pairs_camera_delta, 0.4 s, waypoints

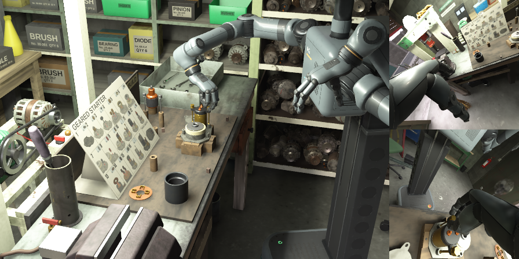R 55 -95 1956, 4 88 46, 72 30 -62, 13, tips 17 31 123, 25 61 124, 6 61 125, -13 40 66. L 333 -71 1332, 1 87 49, 100 -5 7, 96, tips 17 13 122, 29 -106 123, 6 -107 125, -18 -107 121. Base. Camera 1848, -1 -87 -49

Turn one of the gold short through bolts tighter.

R: position x=+1 y=+1 z=+0 rotation rx=+0.0 ry=+2.6 rz=+1.4 grip=-5 thumb thumb_x=-1 thumb_y=+4 thumb_z=+0 index index_x=+0 index_y=-1 index_z=+0 middle middle_x=+0 middle_y=+1 middle_z=+0 ring ring_x=+0 ring_y=+0 ring_z=-1 | L: position x=+0 y=+0 z=+0 rotation rx=+0.4 ry=-0.1 rz=+0.2 | base forward=+0 left=+0 turn_left=+0.0
